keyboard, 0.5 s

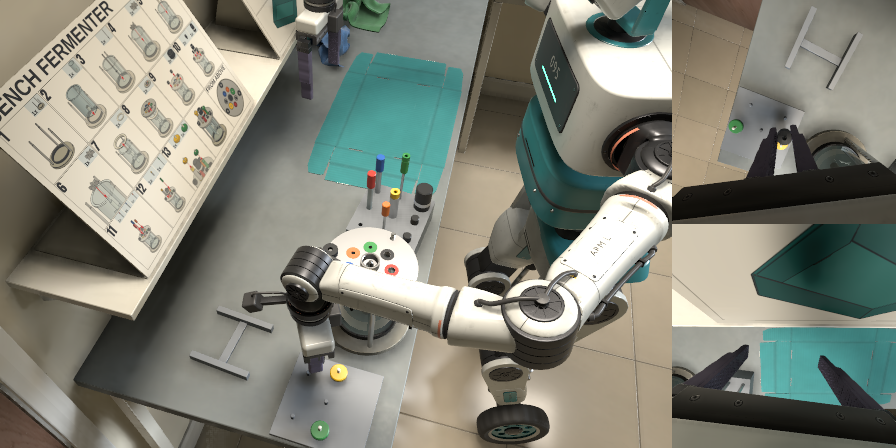R -31 741 1031, 0 100 0, 41 0 91, 128. L -36 891 429, 0 100 0, -22 0 98, 24. Base. Camera 973, 0 77 63, 100 0 0

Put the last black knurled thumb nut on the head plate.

L> d20 r104 w35 q31 x12
